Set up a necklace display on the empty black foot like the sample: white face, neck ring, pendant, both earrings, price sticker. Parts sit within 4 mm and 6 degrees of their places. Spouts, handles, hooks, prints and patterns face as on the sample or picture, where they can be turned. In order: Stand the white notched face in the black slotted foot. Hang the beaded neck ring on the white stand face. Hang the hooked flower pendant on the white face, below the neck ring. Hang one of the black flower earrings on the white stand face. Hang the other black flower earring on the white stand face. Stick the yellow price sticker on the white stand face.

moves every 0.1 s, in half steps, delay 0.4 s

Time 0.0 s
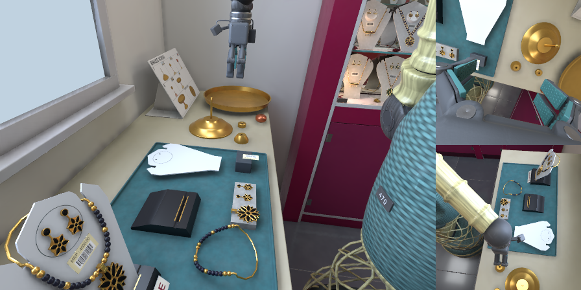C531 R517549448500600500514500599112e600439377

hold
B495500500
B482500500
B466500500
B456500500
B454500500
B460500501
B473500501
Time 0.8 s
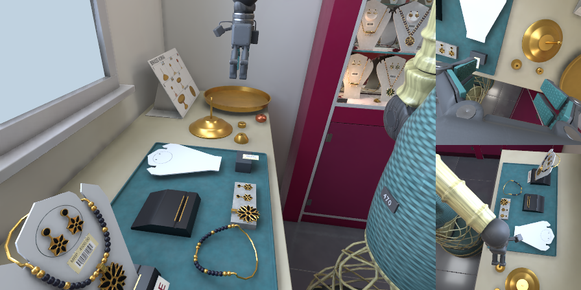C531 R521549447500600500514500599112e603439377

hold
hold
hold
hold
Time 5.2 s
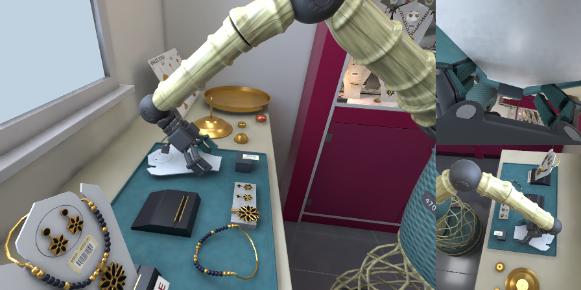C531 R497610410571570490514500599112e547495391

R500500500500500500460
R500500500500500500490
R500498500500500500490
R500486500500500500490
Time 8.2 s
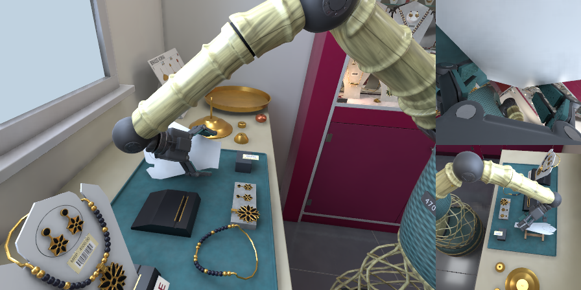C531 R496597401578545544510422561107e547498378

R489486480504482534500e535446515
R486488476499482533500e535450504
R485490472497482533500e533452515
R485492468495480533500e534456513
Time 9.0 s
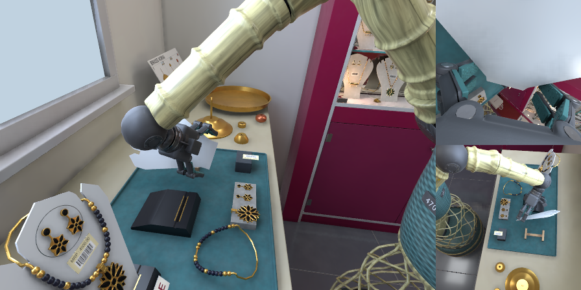C531 R492591393543564564530423556106e557482379

R479500461482480527500
R479502457478480526500e530468519
R481502457476480524500e525470530
R481504459473480523500
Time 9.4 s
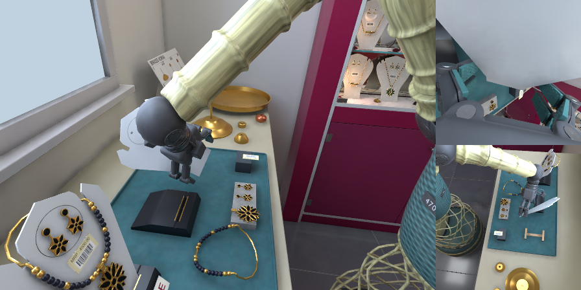C531 R487591384517575563537436567106e565473378

R481506460473480521500
R483506460472480517500
R486508462470480515500
R488510465468480513500
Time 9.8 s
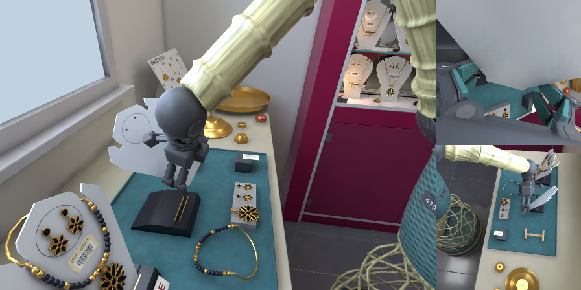C531 R482591375494586551537454581106e572467380

R491512469469480511500e505494554
R494516473471482509500
R498520474475484508500
R501520482483488505500
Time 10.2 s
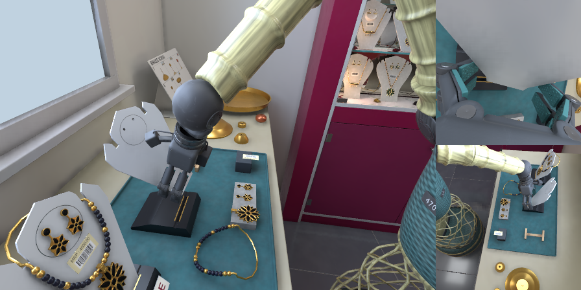C531 R479593366476592530527477593106e575463388

R502518488490494502500
hold
R502502500498500500500
hold
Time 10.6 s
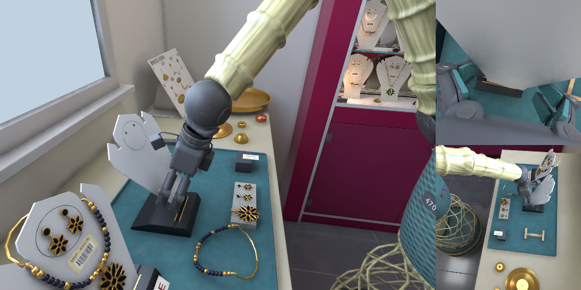C531 R478597360468594508516497599106e575463399

R500500502
hold
hold
R502502498501500506500
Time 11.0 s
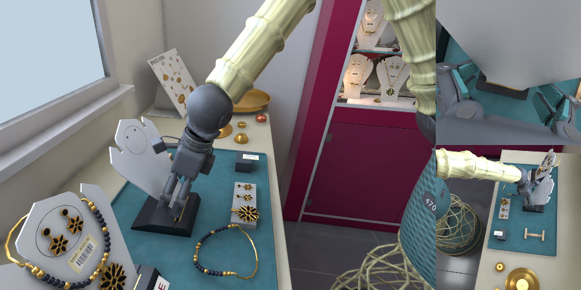C531 R478599359467594504514500599106e574464402

R502506498502500512500
R503512493503500518500
R505514493503500518500
R510518496
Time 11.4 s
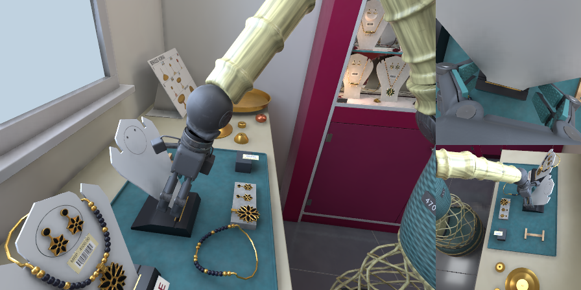C531 R478599359467594504514500599106e573464402

R510520498
R510524500
R512524498502500500490e496508476
R510518496502500500490
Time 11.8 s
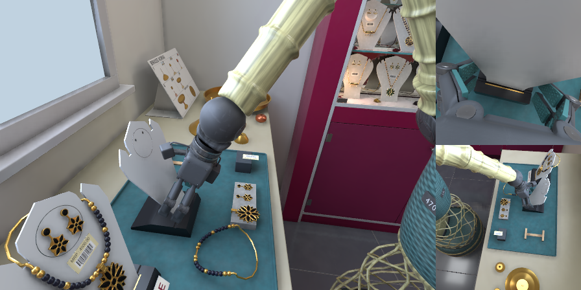C531 R479602358457590506514500599106e577461387

R508518497500500500490
R502520502500500500490
R498502500500500500490
R498502500500500500490
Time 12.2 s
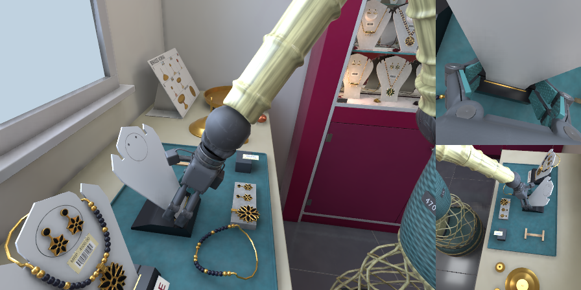C531 R481605358456590506514500599096e578461381

hold
hold
hold
R502500498499500496500
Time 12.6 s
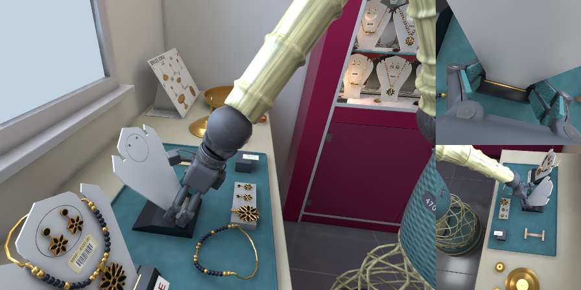C531 R481605358456590506514500599095e578461381

R502498498498500490500
R504496499497500484500
R506494501496500478500
R506492501497500480500
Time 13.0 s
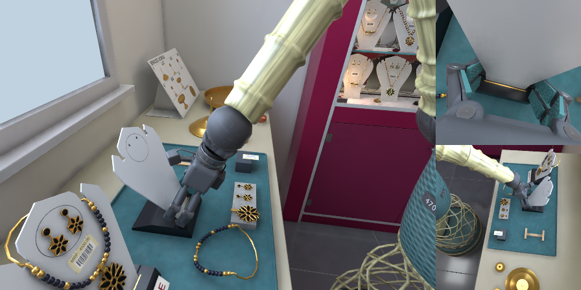C531 R481605358456590506514500599095e578461381

R504492501496498487500
R504494499
hold
hold
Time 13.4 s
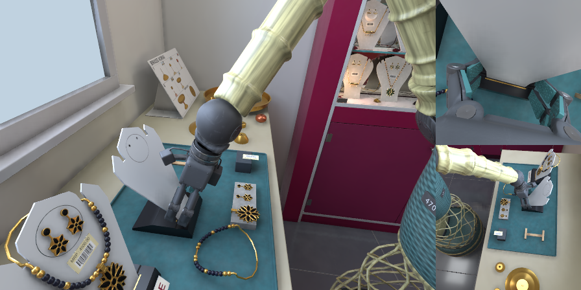C531 R482604358468595505514499599095e574464396

R500496498500500502500
R502498498504500512500
R506500497505500519500
R508498497505498515500
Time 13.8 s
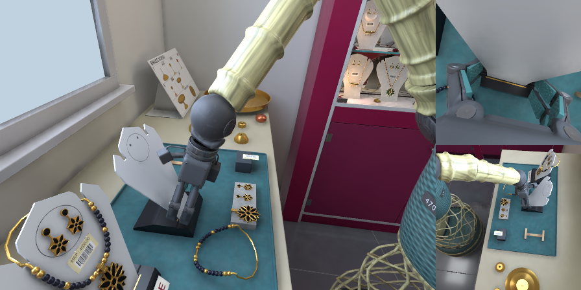C531 R482604358472596504513500599095e571466403

Re510492476
R501502504
hold
R504504499
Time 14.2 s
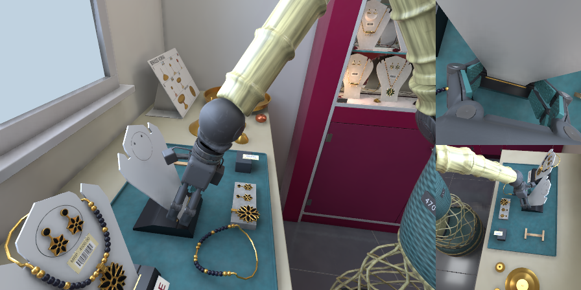C531 R483604357464593506513499599095e575463395

hold
R504504499
hold
hold
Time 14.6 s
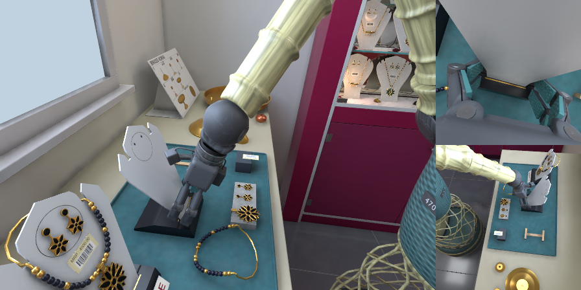C531 R483604358463593506513499599094e576462392

hold
R502498498501502492500
R502496498500500486500
R500494500497500484500
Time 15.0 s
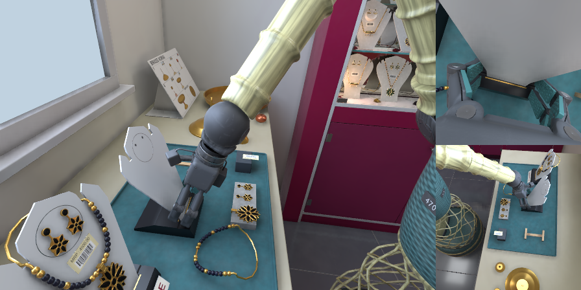C531 R483605358463593506513499599094e576462391

R502492500496500487500e480520564
R502492500498500498500e498504523
R504494499502500510500e518482473
R504494497502500510500e519482467
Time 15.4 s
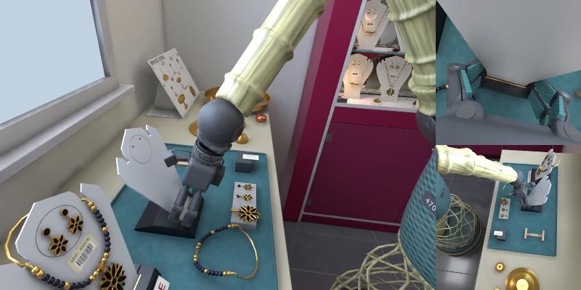C531 R484604357469595506513498599094e574463396

Re509490482
R500498502500500502500
hold
hold
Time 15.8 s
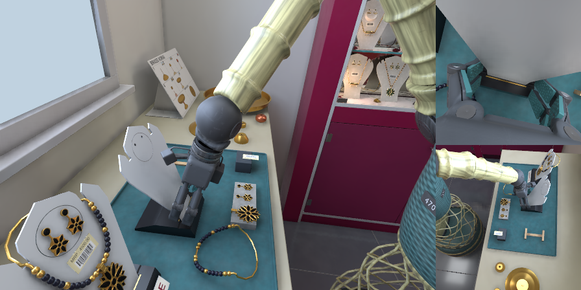C531 R484603357469595506513498599094e573464401

hold
hold
R500502500501500504500
R498502498502500510500
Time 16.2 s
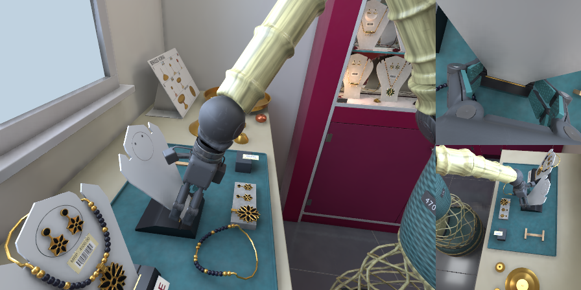C531 R484603357468595506513498599094e574463398

R500502498502500512500
hold
R502502500
R502504500
